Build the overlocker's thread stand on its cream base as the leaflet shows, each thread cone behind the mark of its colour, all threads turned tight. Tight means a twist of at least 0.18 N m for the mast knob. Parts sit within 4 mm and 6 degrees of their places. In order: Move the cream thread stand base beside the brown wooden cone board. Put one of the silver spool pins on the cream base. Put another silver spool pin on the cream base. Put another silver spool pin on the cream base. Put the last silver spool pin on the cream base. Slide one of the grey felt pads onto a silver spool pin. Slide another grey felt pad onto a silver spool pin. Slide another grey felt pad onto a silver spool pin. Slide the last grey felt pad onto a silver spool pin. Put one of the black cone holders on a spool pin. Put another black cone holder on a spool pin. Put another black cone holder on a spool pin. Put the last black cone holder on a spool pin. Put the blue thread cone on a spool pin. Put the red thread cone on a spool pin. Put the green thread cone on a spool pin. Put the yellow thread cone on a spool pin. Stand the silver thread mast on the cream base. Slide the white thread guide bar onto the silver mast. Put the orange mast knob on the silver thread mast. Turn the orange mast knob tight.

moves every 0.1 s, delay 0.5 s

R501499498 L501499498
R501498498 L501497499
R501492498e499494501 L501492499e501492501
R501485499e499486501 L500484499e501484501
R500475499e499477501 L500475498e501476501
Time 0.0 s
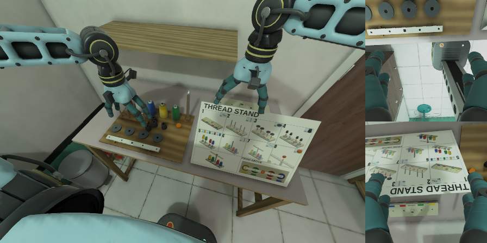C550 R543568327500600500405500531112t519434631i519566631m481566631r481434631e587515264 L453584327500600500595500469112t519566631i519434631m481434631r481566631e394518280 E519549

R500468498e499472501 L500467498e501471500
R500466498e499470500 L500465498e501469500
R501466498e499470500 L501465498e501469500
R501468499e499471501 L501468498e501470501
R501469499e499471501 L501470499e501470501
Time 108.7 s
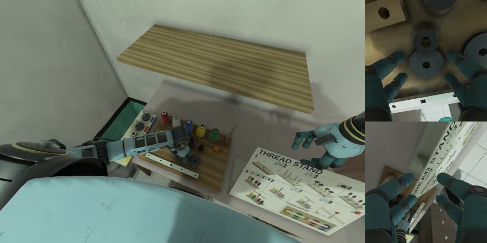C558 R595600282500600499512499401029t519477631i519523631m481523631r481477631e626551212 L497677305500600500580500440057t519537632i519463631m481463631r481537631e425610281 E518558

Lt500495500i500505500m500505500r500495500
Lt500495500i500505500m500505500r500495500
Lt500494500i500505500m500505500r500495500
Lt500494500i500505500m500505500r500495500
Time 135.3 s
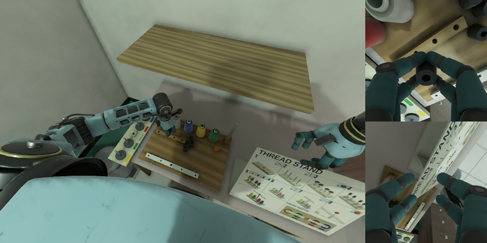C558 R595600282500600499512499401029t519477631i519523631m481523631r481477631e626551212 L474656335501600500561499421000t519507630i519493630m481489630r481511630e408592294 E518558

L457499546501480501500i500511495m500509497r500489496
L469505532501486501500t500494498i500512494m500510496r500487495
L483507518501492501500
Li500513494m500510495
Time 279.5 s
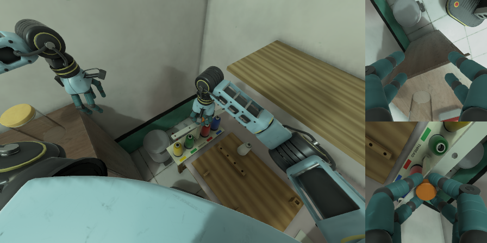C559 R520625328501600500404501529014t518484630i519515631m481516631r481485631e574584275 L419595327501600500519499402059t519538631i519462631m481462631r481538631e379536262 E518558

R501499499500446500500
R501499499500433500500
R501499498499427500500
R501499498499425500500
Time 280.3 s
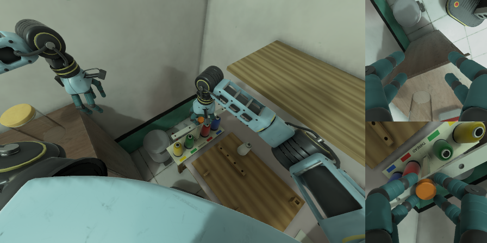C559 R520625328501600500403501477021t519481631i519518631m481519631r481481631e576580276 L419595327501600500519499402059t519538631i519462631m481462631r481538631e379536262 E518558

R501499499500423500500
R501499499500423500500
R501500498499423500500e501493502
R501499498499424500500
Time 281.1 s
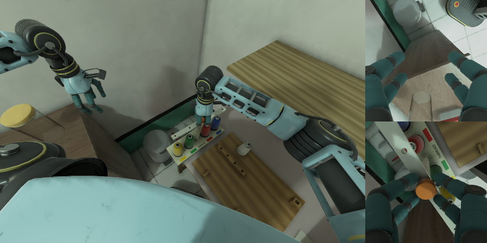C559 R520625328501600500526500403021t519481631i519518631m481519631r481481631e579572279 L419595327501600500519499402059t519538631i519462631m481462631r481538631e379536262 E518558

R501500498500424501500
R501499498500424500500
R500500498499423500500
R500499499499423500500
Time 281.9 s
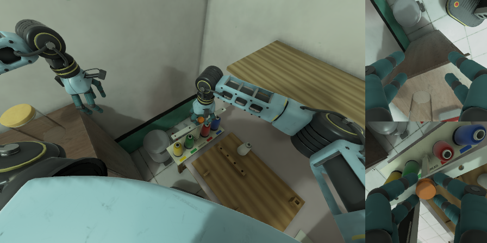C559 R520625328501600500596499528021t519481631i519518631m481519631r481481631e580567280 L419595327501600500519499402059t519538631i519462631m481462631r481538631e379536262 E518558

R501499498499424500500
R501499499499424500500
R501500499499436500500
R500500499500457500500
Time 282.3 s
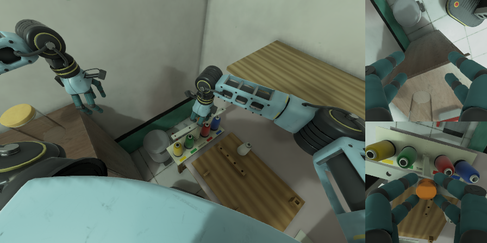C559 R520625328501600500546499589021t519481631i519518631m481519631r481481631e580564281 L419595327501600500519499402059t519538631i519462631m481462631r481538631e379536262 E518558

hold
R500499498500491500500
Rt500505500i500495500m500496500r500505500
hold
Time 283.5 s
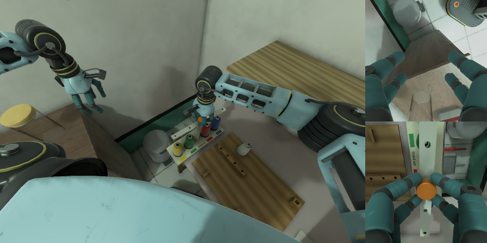C559 R520625328501600500443500582008t518488631i519512631m481514631r481487631e580562281 L419595327501600500519499402059t519538631i519462631m481462631r481538631e379536262 E518558

Rt500507497i500491495m500490496r500512495
Rm500490496
R501499499500512500500t500505498
R501499499500534500500i500492496r500510496e499506499
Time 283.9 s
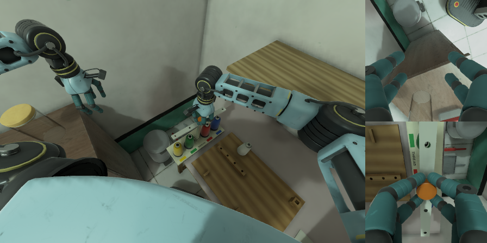C559 R520625328501600500443500582002t519491631i519509632m481513631r481488632e580562281 L419595327501600500519499402059t519538631i519462631m481462631r481538631e379536262 E518558

R501499499501555501500
R501499498501569500500
R501499498501575500500t500505498i500491496m500490496r500511495
R501499498501578500500t500506498i500490495m500488496r500512495
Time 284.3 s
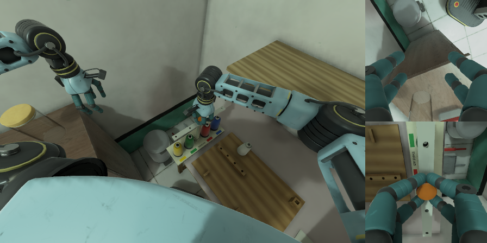C559 R520625328501600500443501582000t519493630i519507631m481512631r481490631e580562281 L419595327501600500519499402059t519538631i519462631m481462631r481538631e379536262 E518558

R501499499501578500500t500507497i500489494m500488495r500513494
R501499499501579500500m500488495
R501499498501578501500
R500499498501579501500
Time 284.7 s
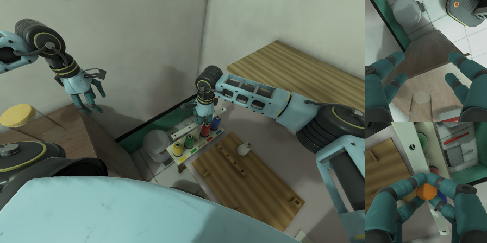C559 R520625328501600500494500600000t519494630i519507631m481512630r481491631e580564281 L419595327501600500519499402059t519538631i519462631m481462631r481538631e379536262 E518558

R500498498501578500500i500489495e497510498
R501498499500579500500
R501499498500578500500
R501499499501579500500
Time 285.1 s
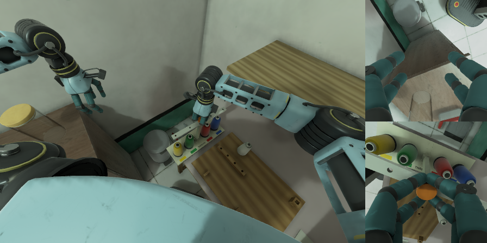C559 R520625328501600500569500573000t519495630i519507630m481511630r481491631e580565280 L419595327501600500519499402059t519538631i519462631m481462631r481538631e379536262 E518558

R500499498501578500500
R501498498501579500500
R500498498500578500500
R501498499500578500500
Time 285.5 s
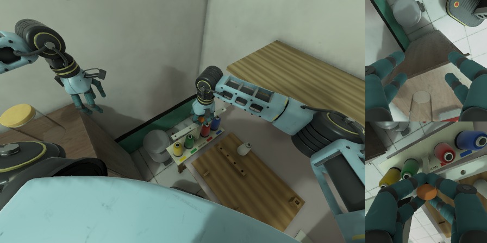C559 R520625328500600500600500499000t519495630i519507630m481511630r481492631e580569279 L419595327501600500519499402059t519538631i519462631m481462631r481538631e379536262 E518558

R501499499500578500500
R501499498500579500500e494513497
R500499498501579500500
R500498498500579500500
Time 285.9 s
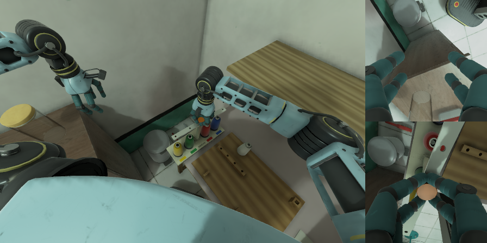C559 R520625328500600500567500426000t519495630i519507630m481511630r481492631e579572279 L419595327501600500519499402059t519538631i519462631m481462631r481538631e379536262 E518558

R500498498500578500500
R501499498500578500500
R501499498500578500500
R501498498500579500500
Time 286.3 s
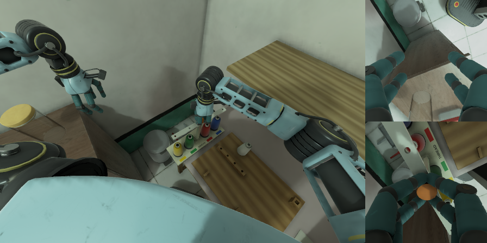C559 R520625328500600500492500400000t519495630i519507630m481511630r481492631e578575278 L419595327501600500519499402059t519538631i519462631m481462631r481538631e379536262 E518558

R500499498500579500500e489515496
R500498499500579500500
R501499498500566500500
R501499498500544500500
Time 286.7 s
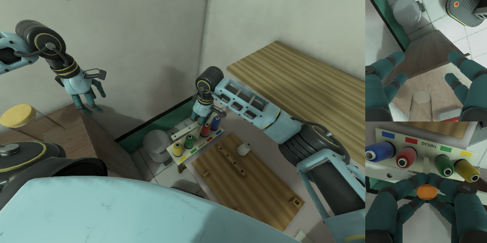C559 R520625328500600500421500438000t519495630i519507630m481511630r481492631e577579276 L419595327501600500519499402059t519538631i519462631m481462631r481538631e379536262 E518558

hold
R501498498500509500500
hold
hold
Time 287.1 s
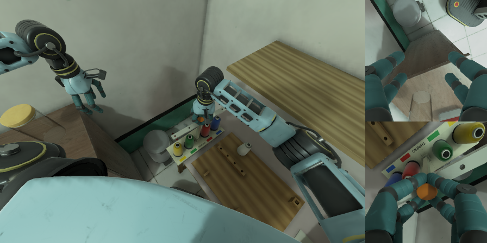C559 R520625328500600500401500516000t519495630i519507630m481511630r481492631e574583275 L419595327501600500519499402059t519538631i519462631m481462631r481538631e379536262 E518558

hold
R500499499
hold
hold
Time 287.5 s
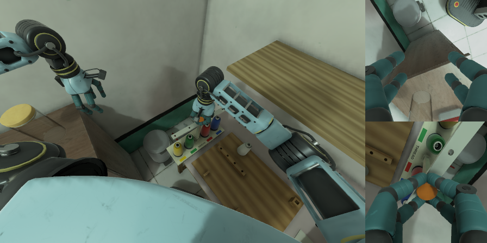C559 R520625328500600500410500543000t519495630i519507630m481511630r481492631e573584275 L419595327501600500519499402059t519538631i519462631m481462631r481538631e379536262 E518558

hold
Rt499504498i500491495m500490496r500510495
Rt499497500i500499498m500497498r500502498
Rt499490501i500508500m500505500r500493500
Rt500488501i500511501m500508501r500490501
Rt500488501i500513501m500508501r500490501
Rt500494501i500511501m500507501
Rt500498500i500504500m500502500r500498500
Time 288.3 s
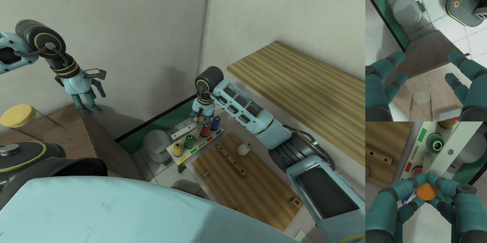C559 R520625328500600500410500543000t519494630i519507630m481511630r481491631e573584275 L419595327501600500519499402059t519538631i519462631m481462631r481538631e379536262 E518558

Ri500500501
R501499498500488500500t500501500i500498500
R501499498500466500500m500499500
R501499498500445500500
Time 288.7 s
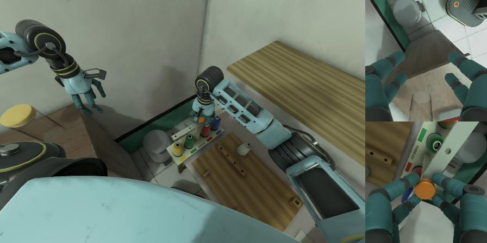C559 R520625328500600500410500543022t519481631i519519631m481519631r481481631e573584275 L419595327501600500519499402059t519538631i519462631m481462631r481538631e379536262 E518558

R501499499500431500500
R501499499500425500500
R501499499500423500500
R501499499500422500500
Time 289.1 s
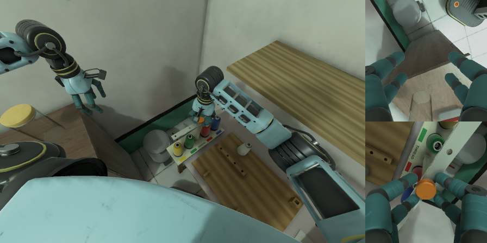C559 R520625328500600500406500534022t519481631i519519631m481519631r481481631e574584275 L419595327501600500519499402059t519538631i519462631m481462631r481538631e379536262 E518558

R501499499500422500500
R501499499500422500500e503489504
R501500498499422500500
R501499498500421500500
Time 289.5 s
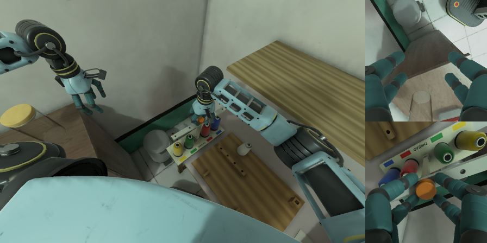C559 R520625328501600500408500461021t519482631i519519631m481519631r481481631e576579277 L419595327501600500519499402059t519538631i519462631m481462631r481538631e379536262 E518558

R501500498500421500500
R501499499500421500500
R501499499500422500500
R500499499500422500500
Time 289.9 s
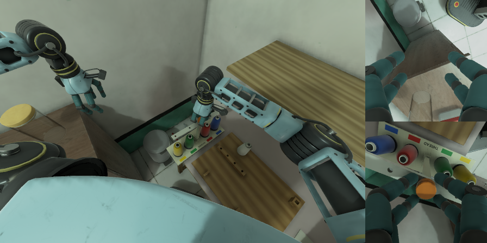C559 R520625328500600500466500406021t519482631i519519631m481519631r481481631e578575278 L419595327501600500519499402059t519538631i519462631m481462631r481538631e379536262 E518558

R500499498500422500500
R500499498500422500500
R501500498499422500500
R501499499499422500500e500493502
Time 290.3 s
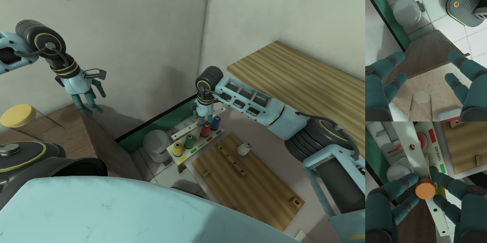C559 R520625328501600500546500411021t519482631i519519631m481519631r481481631e579572279 L419595327501600500519499402059t519538631i519462631m481462631r481538631e379536262 E518558

R501500499499422500500
R501499499500422500500
R501499499500422500500
R501499498500421500500
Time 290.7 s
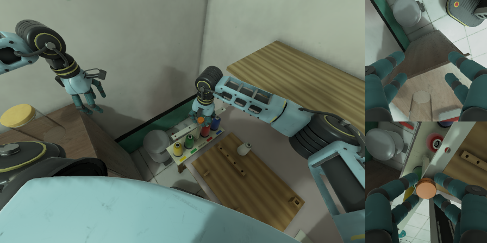C559 R520625328501600500596500473021t519482631i519519631m481519631r481481631e580568280 L419595327501600500519499402059t519538631i519462631m481462631r481538631e379536262 E518558

R501499498500421500500
R501499499500422500500
R501500498499422500500
R501499499499422500500
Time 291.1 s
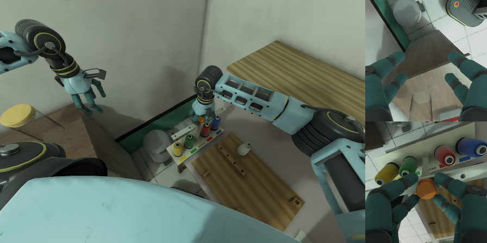C559 R520625328501600500585499552021t519482631i519519631m481519631r481481631e580566280 L419595327501600500519499402059t519538631i519462631m481462631r481538631e379536262 E518558

R500499499499422500500
R500499499499434500500
R501500499500456500500
R501500498500477500500
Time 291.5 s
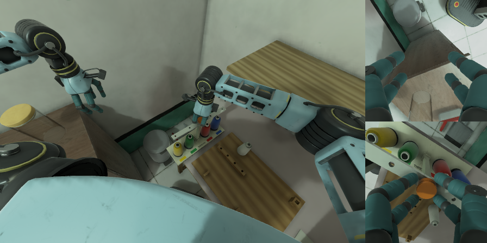C559 R520625328501600500520499598021t519482631i519519631m481519631r481481631e580564281 L419595327501600500519499402059t519538631i519462631m481462631r481538631e379536262 E518558

hold
Rt500505500i500495500m500495500r500505500
hold
Rt500505500i500495500m500495500r500505500
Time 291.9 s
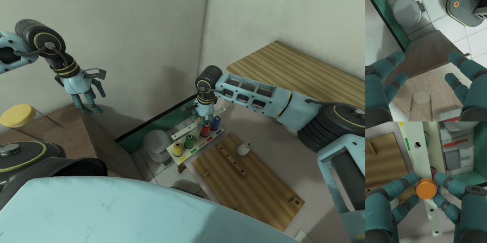C559 R520625328501600500450500587021t519482631i519519631m481519631r481481631e580562281 L419595327501600500519499402059t519538631i519462631m481462631r481538631e379536262 E518558

Rt500506500i500495500m500495500r500505500
Rt500505500i500495500m500495500r500505500
Rt500506500i500495500m500495500r500505500
Rt500506500i500495500m500500499r500505500
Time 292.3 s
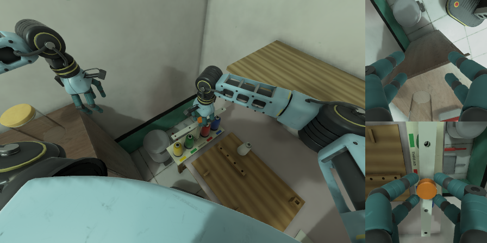C559 R520625328501600500444500583015t519485631i519516631m481516631r481484631e580562281 L419595327501600500519499402059t519538631i519462631m481462631r481538631e379536262 E518558

Rt500504499i500499499m500498499r500501499
Rt500504497i500494497m500493497r500506497
Rt500506496i500489495m500487495r500510495
Rt500508496i500486494m500484494r500513494
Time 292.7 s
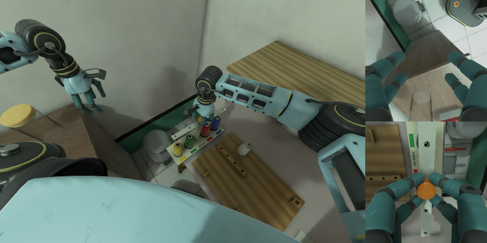C559 R520625328501600500444500583005t519490632i519511631m481512632r481488631e580562281 L419595327501600500519499402059t519538631i519462631m481462631r481538631e379536262 E518558

Rm500486494
R500498499500512500500
R500498499500534500500
R501498499501555500500e499507499
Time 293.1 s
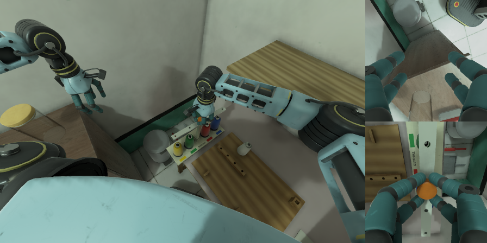C559 R520625328501600500444500583001t519493631i519510631m481511631r481490631e580562281 L419595327501600500519499402059t519538631i519462631m481462631r481538631e379536262 E518558

R501499498501569500500
R501499498501575500500
R501499498501578501500
R501499498501578500500
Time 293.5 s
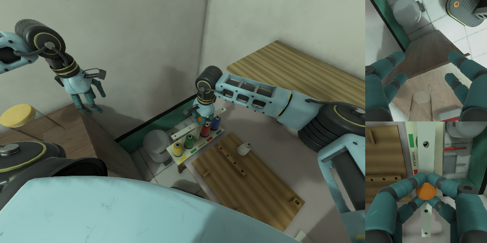C559 R520625328501600500452501588000t519494630i519508630m481509630r481491630e580562281 L419595327501600500519499402059t519538631i519462631m481462631r481538631e379536262 E518558

R501499499501578500500
R501499498500578500500
R501499498500579500500
R501499498501579500500
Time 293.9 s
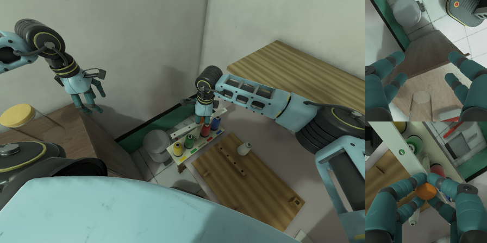C559 R520625328501600500524500597000t519494630i519508630m481509630r481491630e580564280 L419595327501600500519499402059t519538631i519462631m481462631r481538631e379536262 E518558

R501498499501579500500
R500499498501578500500e497510498
R500499498501578500500
R500498498501578500500
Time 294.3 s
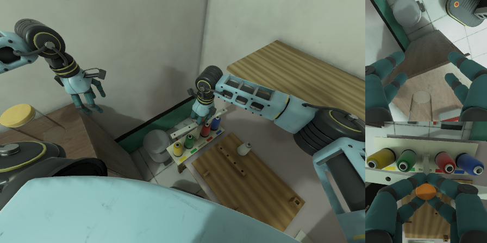C559 R520625328501600500587500548000t519494630i519508630m481509630r481491630e580566280 L419595327501600500519499402059t519538631i519462631m481462631r481538631e379536262 E518558

R501498498500579500500
R501498499500579500500
R501499499500579500500
R500499499501578500500e495512497
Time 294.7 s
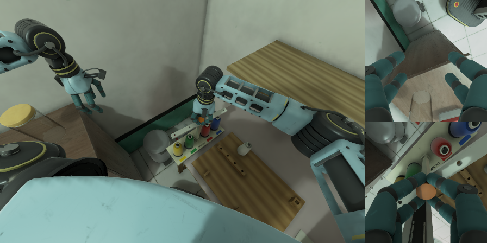C559 R520625328500600500595500469000t519494630i519508630m481509630r481491630e580569279 L419595327501600500519499402059t519538631i519462631m481462631r481538631e379536262 E518558

R500499498501578500500
R500498498501578500500
R501498498500579500500
R501498498500579500500
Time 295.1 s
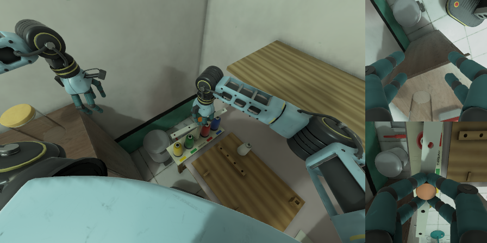C559 R520625328500600500541500409000t519494630i519508630m481509630r481491630e579572279 L419595327501600500519499402059t519538631i519462631m481462631r481538631e379536262 E518558

R501499498500579500500
R501498498500578500500
R500499498500578500500e491515496
R501498498500578500500
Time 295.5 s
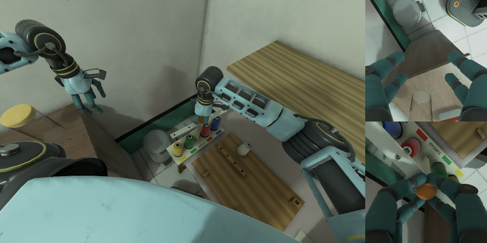C559 R520625328500600500462500408000t519494630i519508630m481509630r481491630e578576278 L419595327501600500519499402059t519538631i519462631m481462631r481538631e379536262 E518558

R500499498500578500500
R501499499501566500500
R501498498501545500500
hold
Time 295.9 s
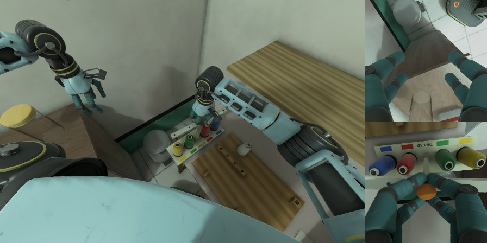C559 R520625328500600500406500465000t519494630i519508630m481509630r481491630e576579276 L419595327501600500519499402059t519538631i519462631m481462631r481538631e379536262 E518558

hold
hold
hold
hold
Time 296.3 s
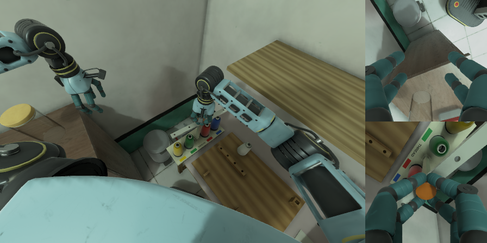C559 R520625328500600500407500536000t519494630i519508630m481509630r481491630e574583275 L419595327501600500519499402059t519538631i519462631m481462631r481538631e379536262 E518558

Rt499505498i500491496m500490496r500510496
Rt499498499i500499498m500498498r500502498
Rt499491500i500507500m500507500r500493500
Rt500489501i500510501m500509501r500490501
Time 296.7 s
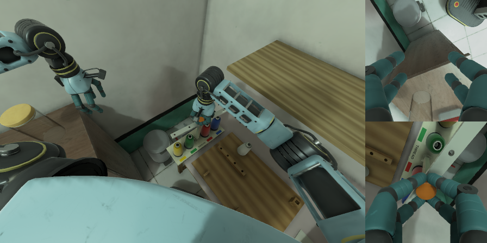C559 R520625328500600500410500543000t519494630i519508630m481509630r481491630e574584275 L419595327501600500519499402059t519538631i519462631m481462631r481538631e379536262 E518558

Rt500489501i500511501m500510501r500490501
Rt500494501i500509501m500508501
R500500499t500498500i500503500m500503500r500498500
hold
R500500499500488500500t500501500m500499500
R501500499500467500500i500499500m500499500
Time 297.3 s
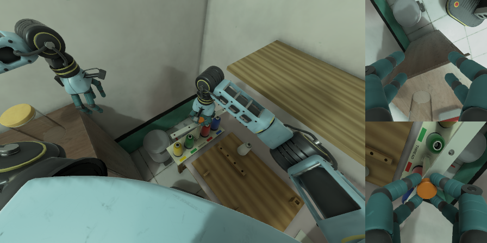C559 R520624328500600500410500543017t519483631i519516631m481516631r481483631e574584275 L419595327501600500519499402059t519538631i519462631m481462631r481538631e379536262 E518558

R501499499500447500500i500499500
R501499499500434500500
R501499498499428500500
R501500498499426500500
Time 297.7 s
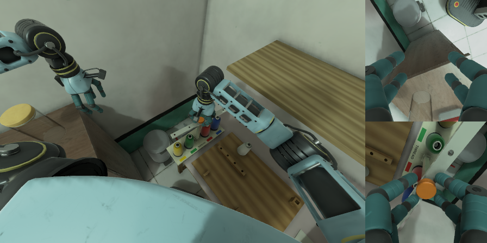C559 R520624328500600500409500542023t519481631i519520631m481520631r481481631e574583275 L419595327501600500519499402059t519538631i519462631m481462631r481538631e379536262 E518558

R501500498499425500500
R501499499500425500500
R501499499500425500500
R501499499500425500500e502490503
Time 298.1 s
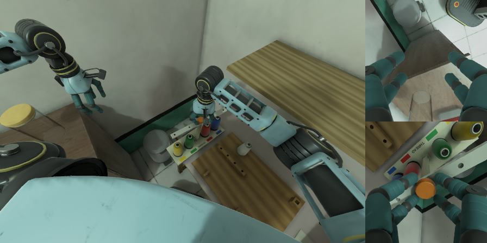C559 R520624328500600500401500483021t519482631i519519631m481519631r481481631e576580276 L419595327501600500519499402059t519538631i519462631m481462631r481538631e379536262 E518558

R501499498500425500500
R501499499500425500500
R501499498500425500500
R501500499500425500500
